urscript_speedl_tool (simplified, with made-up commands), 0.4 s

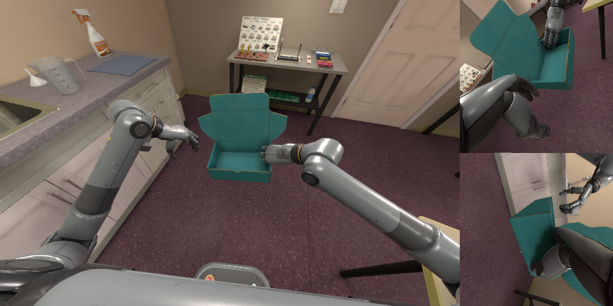R 163 476 391, 5 77 64, -100 -1 8, 4, tips 16 39 122, 25 58 124, 6 60 124, -14 61 121. L -168 428 379, 0 100 1, -83 1 -56, 64, tips 17 -7 123, 27 -87 125, 6 -87 125, -16 -87 121. Base. Head 6 49. Camera 1308, 0 75 66, 100 0 0

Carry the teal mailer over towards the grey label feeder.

right: speedl(in_tool([0.000, 0.000, 0.000, 0.00, 0.00, 0.00]), a=5)
right: rq_move(254)
right: set_thumb([0.000, 0.000, 0.000])
right: set_index([0.000, 0.000, 0.000])
right: set_middle([0.000, 0.000, 0.000])
right: set_ring([0.000, 0.000, 0.000])
left: speedl(in_tool([0.000, 0.001, -0.001, 0.00, 0.00, 0.00]), a=5)
left: rq_move(85)
left: set_thumb([0.000, 0.000, 0.000])
left: set_index([0.000, 0.000, 0.000])
left: set_middle([0.000, 0.000, 0.000])
left: set_ring([0.000, 0.000, 0.000])
set_base([0.276, -0.020, -0.394])
set_head([0.00, 0.00])
